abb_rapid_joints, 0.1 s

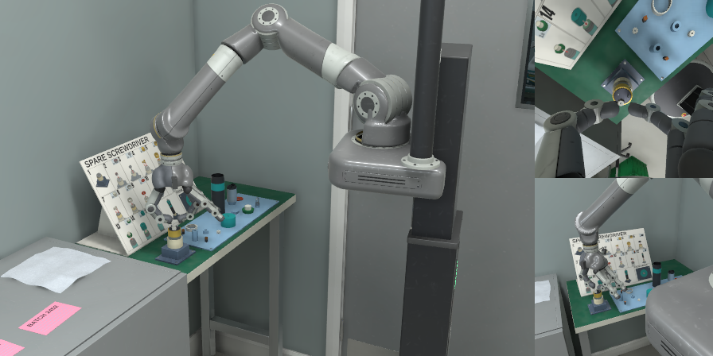R joints 26 63 48 99 134 -58 37, 607 94 106, -1 -1 -100, -86 -51 1, 13, tips 0 -19 158, 30 123 159, 0 17 160, -30 124 157. Torso joints 852. Base. Camera -199 1776 899, 29 -90 -34, -95 -30 0
MoveAbsJ [25.7,62.7,48.5,99.2,134.2,-58.1,36.6], vmax, fine, tool0;
g_MoveTo 12.5;
Set_thumb [0.0,-19.3,157.8];
Set_index [30.3,122.7,158.8];
Set_middle [0.0,16.6,160.0];
Set_ring [-30.3,124.1,157.4];
Set_torso [852.1];
Set_base [0.0,0.0,0.0];

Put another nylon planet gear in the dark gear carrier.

MoveAbsJ [31.0,63.4,51.6,101.6,131.6,-60.6,21.7], vmax, fine, tool0;
Set_thumb [0.0,-19.4,157.9];
Set_index [30.3,125.0,156.7];
Set_middle [0.0,16.1,160.0];
Set_ring [-30.3,124.3,157.8];
Set_base [-0.1,0.0,0.0];
